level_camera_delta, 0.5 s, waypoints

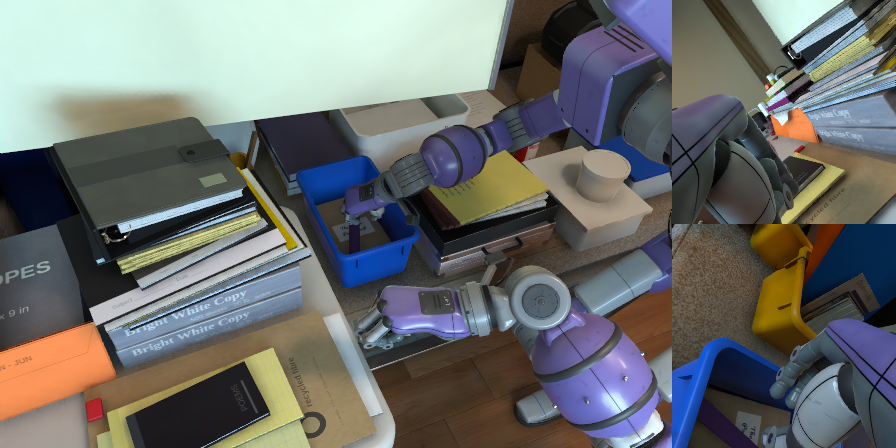R 63 896 898, 11 89 44, -99 10 4, 25, tips 15 27 124, 24 67 125, 6 67 125, -10 40 66. L 38 632 408, -58 82 -2, 82 58 3, 0, tips 21 -44 80, 18 -47 124, 6 -44 74, -10 -40 66. Camera 1471, 0 71 70, 100 0 0

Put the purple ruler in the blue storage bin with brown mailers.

R506474485500500499501t500500500i500500500r500500500 L500500500t500499500i500500500m500500500r500500500
